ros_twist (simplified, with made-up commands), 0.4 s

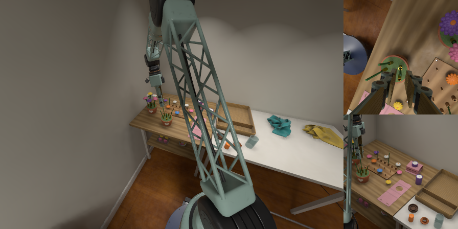R 805 -135 191, -25 -7 -97, 85 -48 -19, 22. Base. Head -28 40. Camera 54 170 740, 68 -36 -64, -47 -88 0

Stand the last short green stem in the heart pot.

twist: {linear: {x: 0.146, y: -0.122, z: 0.043}, angular: {x: 0.05, y: -0.21, z: 0.00}}
gripper: {position: 0.022}
cmd_vel: {linear: {x: 0.000, y: 0.000}, angular: {z: 0.000}}
head: {pan: 0.00, tilt: 0.00}
